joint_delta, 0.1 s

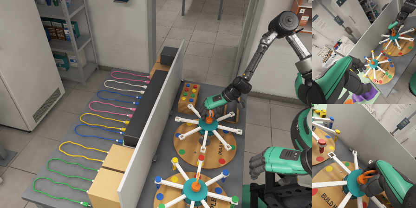R joints 140 31 -135 124 69 -44 87, 454 -52 167, 3 2 -100, 97 26 3, 23, tips 13 29 123, 21 69 125, 4 66 125, -13 62 122, -27 65 110. L joints 106 102 -45 123 118 -100 10, 266 354 417, 0 0 -100, -94 35 0, 46, tips 15 -16 125, 21 -77 126, 4 -77 125, -12 -78 122, -28 -80 109. Torso joints 289. Base. Camera 451 790 1023, 22 -70 -68, -96 -29 -1

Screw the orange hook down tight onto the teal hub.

R446422576467539283755485t508530488i499484495m501489496r500500500l500501500 L499505496500500504494501t500500500i500500500m500501500r500500500l500499500 T501 B500500500
